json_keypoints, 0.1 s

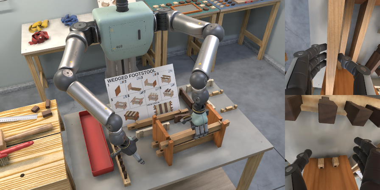R 575 -120 915, -19 38 -90, -97 -23 10, 100, tips 0 -60 145, 23 58 147, 0 58 147, -23 58 147. L 631 181 1010, 4 1 -100, -100 -4 -4, 21, tips 0 19 145, 23 -19 147, 0 -19 147, -23 -19 147. Base. Camera 1364 -324 1995, -72 23 -65, 33 94 -3
{"right": {"points": [597.3, -166.4, 1023.0, 632.8, -106.7, 908.2, 516.5, -134.1, 920.8], "thumb": [0.0, -60.0, 145.0], "index": [23.0, 57.9, 146.8], "middle": [0.0, 57.8, 146.9], "ring": [-23.0, 57.7, 146.9]}, "left": {"points": [625.7, 180.1, 1129.5, 610.6, 180.3, 1008.7, 651.4, 182.0, 1010.5], "thumb": [0.0, 19.4, 145.0], "index": [23.0, -19.3, 147.0], "middle": [0.0, -19.2, 147.1], "ring": [-23.0, -19.1, 147.0]}, "base": [0.0, 0.0, 0.000]}

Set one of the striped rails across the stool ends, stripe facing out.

{"right": {"points": [597.4, -166.7, 1023.1, 633.0, -107.0, 908.3, 516.5, -134.5, 920.9], "thumb": [0.0, -60.2, 145.2], "index": [23.0, 58.3, 146.7], "middle": [0.0, 58.2, 146.8], "ring": [-23.0, 56.9, 146.7]}, "left": {"points": [625.6, 179.6, 1148.2, 605.7, 179.8, 1027.2, 656.1, 181.9, 1029.5], "thumb": [0.0, 24.9, 144.0], "index": [23.0, -24.7, 146.0], "middle": [0.0, -24.6, 146.1], "ring": [-23.0, -24.5, 146.0]}, "base": [0.1, 0.1, 0.000]}
